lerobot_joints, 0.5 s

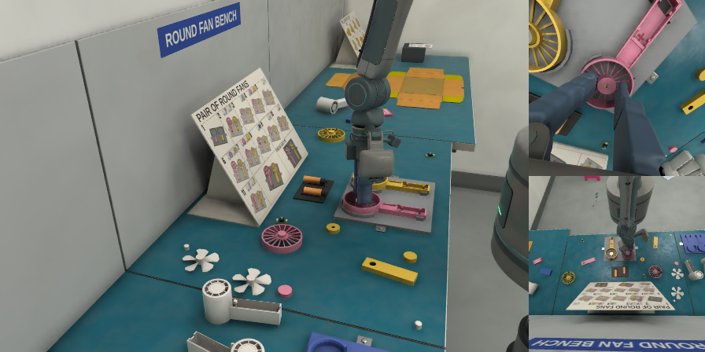R joints -3 47 121 24 17 -49, 455 52 43, -7 12 -99, -47 87 14, 33. Torso joints 256. Base. Camera 203 977 594, 43 -77 -46, -88 -48 -3
{"j1.pos": -2.9, "j2.pos": 47.1, "j3.pos": 121.0, "j4.pos": 24.3, "j5.pos": 17.1, "j6.pos": -48.7, "grip.pos": 37, "t1.pos": 255.7, "forward.pos": 0.0, "left.pos": 0.0, "turn_left.pos": 0.0}

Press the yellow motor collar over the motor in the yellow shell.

{"j1.pos": -13.8, "j2.pos": 47.3, "j3.pos": 114.0, "j4.pos": 13.6, "j5.pos": 23.7, "j6.pos": -54.9, "grip.pos": 41, "t1.pos": 255.7, "forward.pos": 0.0, "left.pos": 0.1, "turn_left.pos": 0.0}
